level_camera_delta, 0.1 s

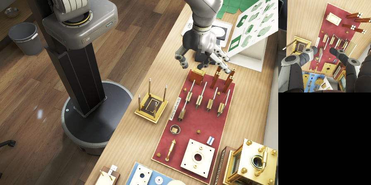R 212 657 576, 6 100 0, 99 -6 -16, 35, tips 0 -33 176, 30 125 157, 0 25 178, -30 125 157. Base. Camera 885, -1 83 56, 100 1 0

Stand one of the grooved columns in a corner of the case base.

R544513525499513498480t500506499i500499501m500491498r500499501 B500500500
